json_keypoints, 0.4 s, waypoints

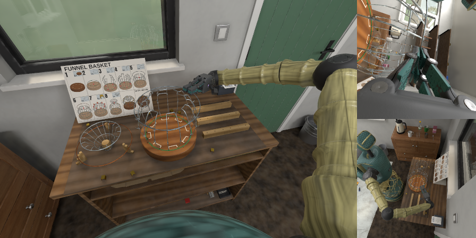R 701 -154 1073, -62 77 16, 10 -13 99, 2. Base. Head -9 44. Camera 131 -14 1459, 71 -11 -70, -16 -99 0
{"arm": {"points": [775.3, -246.1, 1053.2, 700.0, -152.4, 1061.8, 702.2, -155.2, 1083.6]}, "base": [0.0, 0.0, 0.000], "head": [-0.159, 0.774]}

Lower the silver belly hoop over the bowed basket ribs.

{"arm": {"points": [773.2, -244.5, 1021.2, 698.2, -151.2, 1034.5, 700.8, -154.1, 1054.2]}, "base": [-0.1, 0.0, 0.000]}
